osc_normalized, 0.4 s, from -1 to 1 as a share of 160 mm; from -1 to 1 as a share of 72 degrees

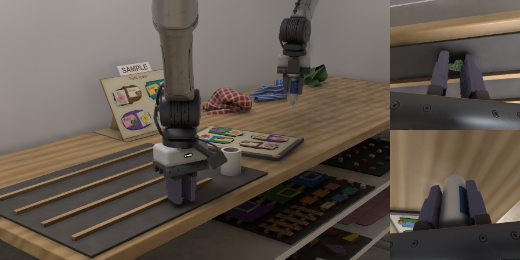R 93 -334 109, 0 0 -100, -92 -39 0, 31. L -21 372 27, 0 0 -100, 37 93 0, 19. Base. Camera -656 1204 441, 57 -78 -26, -81 -59 0

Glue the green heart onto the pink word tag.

[0.000, 0.000, 0.000, 0.000, 0.000, 0.000, 0.40, 0.004, 0.001, 0.096, 0.000, 0.000, 0.000, 0.64, 0.000, 0.000, 0.000]
